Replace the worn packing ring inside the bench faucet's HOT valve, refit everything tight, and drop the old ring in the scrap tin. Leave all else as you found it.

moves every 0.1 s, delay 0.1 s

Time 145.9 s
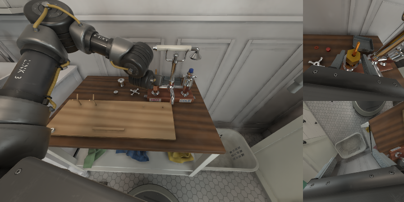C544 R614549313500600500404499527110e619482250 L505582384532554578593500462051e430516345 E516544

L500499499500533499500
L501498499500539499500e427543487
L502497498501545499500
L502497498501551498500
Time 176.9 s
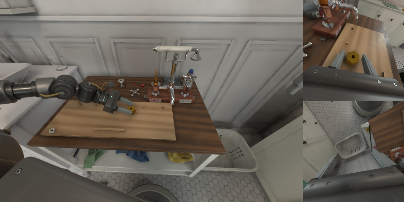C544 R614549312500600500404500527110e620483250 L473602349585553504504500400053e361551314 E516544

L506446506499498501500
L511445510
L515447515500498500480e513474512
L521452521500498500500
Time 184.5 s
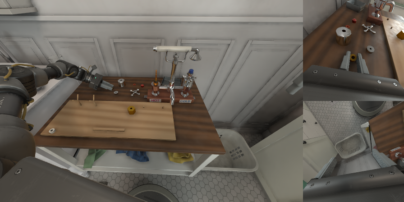C544 R614549312500600500404500527110e620483250 L430612404585553503504500400020e379552332 E516544

L500501500500500501513
hold
hold
hold
L500496499
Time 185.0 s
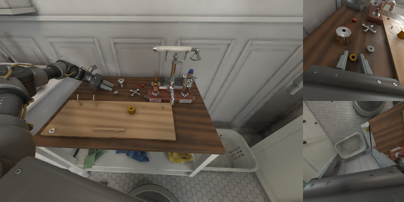C544 R614549312500600500404500527110e620483250 L430612404584553503504500400033e379552332 E516544

L500490499
L501477500
L503463499500499499500
L508451498
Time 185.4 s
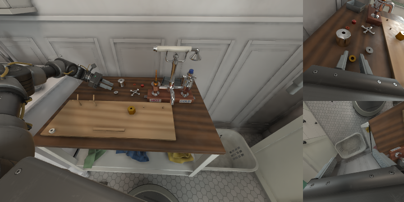C544 R614549312500600500404500527110e620483250 L431606403584553503504500400033e378548331 E516544

L512445496500498500500
L520443495
L526445493
L534451491500499500500
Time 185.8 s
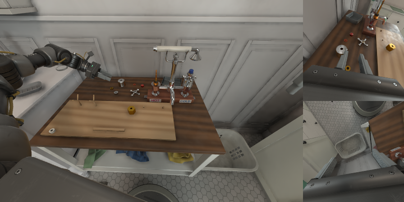C544 R614549312500600500404500527110e620483250 L435588402584553505506500400033e376540328 E516544

L540457489
L546462487500498500500
L549467486e503489500
L552474485500498500500e506492503
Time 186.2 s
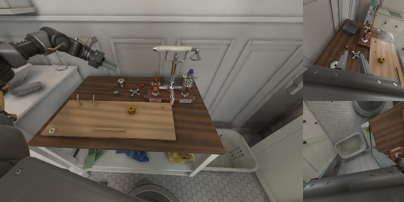C544 R614549312500600500404500527110e620483250 L450571398584554507508500400033e375534327 E516544

L555478485e510492506
L557484484500498499500e513495509
L557487484
L558491483
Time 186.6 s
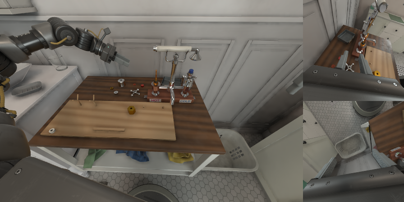C544 R614549312500600500404500527110e620483250 L473562392584554509510500401033e380530330 E516544

L558493483500499500500
L558496483500498500500
L555499484
L545506487
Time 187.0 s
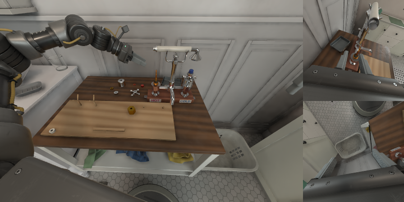C544 R614550312500600500404500527110e620483250 L493559386584554510512500401033e387529335 E516544

L529517492500499500500
L515530496e507511507
L505540498e501517505
L500540499e499519504
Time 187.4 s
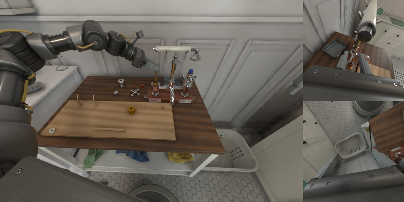C544 R614550312500600500404500527110e620483250 L506565383583554511513500401033e394531339 E516544

L499531500e498518503
L499518500e498509501
hold
hold
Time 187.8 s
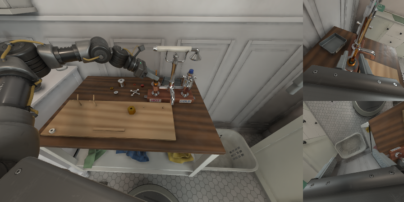C544 R614549312500600500404500527110e620483250 L506577383584554511513500401033e394537340 E516544

hold
L500505500
L500509500500500499500
L499512500
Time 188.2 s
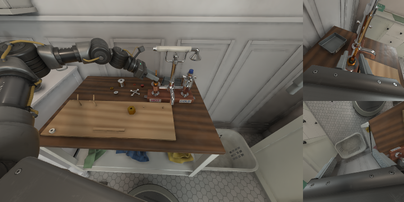C544 R614549312500600500404500527110e620483250 L506578383584554511513500401033e394537340 E516544

L499511500
L500507500
hold
hold
